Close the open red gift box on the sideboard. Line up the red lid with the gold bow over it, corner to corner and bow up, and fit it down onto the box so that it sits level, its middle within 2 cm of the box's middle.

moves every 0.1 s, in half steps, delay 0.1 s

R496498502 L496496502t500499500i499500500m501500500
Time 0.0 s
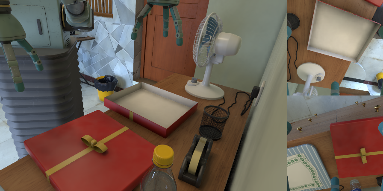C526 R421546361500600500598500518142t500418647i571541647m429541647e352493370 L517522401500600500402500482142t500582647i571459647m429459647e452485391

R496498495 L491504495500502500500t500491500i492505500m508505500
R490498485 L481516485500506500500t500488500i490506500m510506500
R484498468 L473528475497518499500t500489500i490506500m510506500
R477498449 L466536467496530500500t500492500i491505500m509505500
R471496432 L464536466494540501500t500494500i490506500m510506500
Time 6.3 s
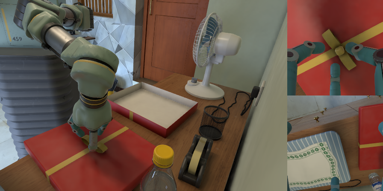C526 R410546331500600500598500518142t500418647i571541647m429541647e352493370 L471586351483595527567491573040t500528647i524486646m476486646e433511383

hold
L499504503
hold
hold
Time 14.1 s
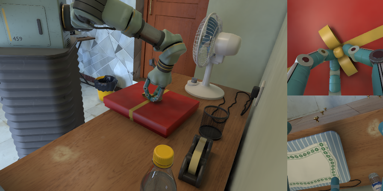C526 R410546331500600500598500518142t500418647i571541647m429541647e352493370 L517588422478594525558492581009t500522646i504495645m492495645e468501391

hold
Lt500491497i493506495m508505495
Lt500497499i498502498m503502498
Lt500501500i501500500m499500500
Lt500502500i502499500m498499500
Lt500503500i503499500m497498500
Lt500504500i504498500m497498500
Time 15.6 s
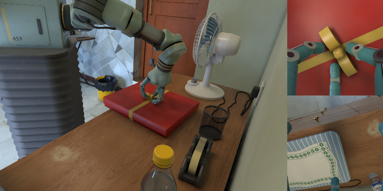C526 R410546331500600500598500518142t500418647i571541647m429541647e352494370 L517587422478594525558492581040t500529647i525486647m477486644e469501391

L498412501t500518500i516491500m470483499
L496384502t500518500i516491500m485491499
L496372502m499499500
L497384504m508504501e484424523
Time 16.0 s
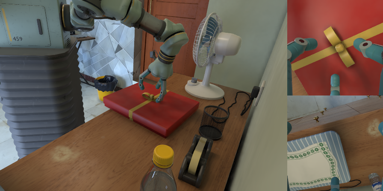C526 R410546331500600500598500518142t500418647i571541647m429541647e352494370 L517577421478594524558493581083t500545647i538478647m448470646e467493393

L497410504m508504501e490440520
L499442503i501499500
hold
Lm501501500
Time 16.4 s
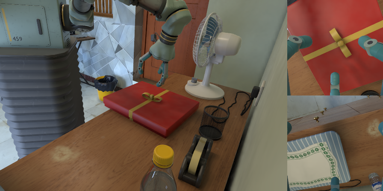C526 R410546331500600500598500518142t500418647i571541647m429541647e352493370 L517562422478595524558493581085t500550647i543475647m455474647e464483396

hold
hold
hold
hold
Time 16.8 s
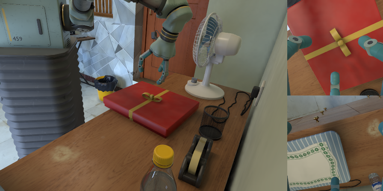C526 R410546331500600500598500518142t500418647i571541647m429541647e352493370 L517560422478594525558493581085t500550647i543475647m456475647e464482396

hold
L496498502
hold
hold
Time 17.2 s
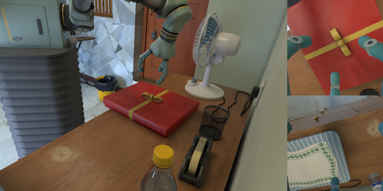C526 R410546331500600500598500518142t500418647i571541647m429541647e352493370 L517560422478594524558493581085t500550647i543475647m456475647e464482396

hold
hold
hold
hold
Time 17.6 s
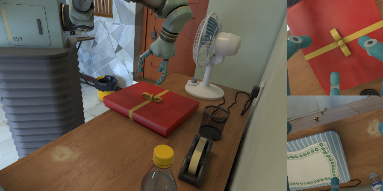C526 R410546331500600500598500518142t500418647i571541647m429541647e352493370 L517560422478594524558493581085t500550647i543475647m456475647e464482396

done
